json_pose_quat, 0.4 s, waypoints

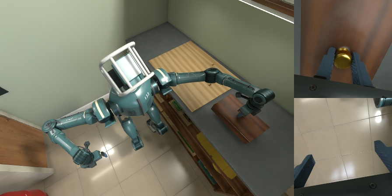R 230 -404 33, -1 -1 -100, 0 100 -1, 110. L 489 500 158, 0 2 -100, 1 100 2, 29. Base. Camera 517 -95 947, -48 19 -86, 51 86 -10
{"right": {"position": [0.230, -0.404, 0.033], "rotation": [0.004, 0.001, -1.000, 0.006], "gripper": 0.110}, "left": {"position": [0.489, 0.500, 0.158], "rotation": [0.000, 0.004, 1.000, 0.009], "gripper": 0.029}, "base": [0.000, 0.000, 0.000]}

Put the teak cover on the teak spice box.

{"right": {"position": [0.230, -0.405, 0.033]}, "left": {"position": [0.493, 0.546, 0.146], "rotation": [-0.006, 0.004, 1.000, 0.027], "gripper": 0.015}}
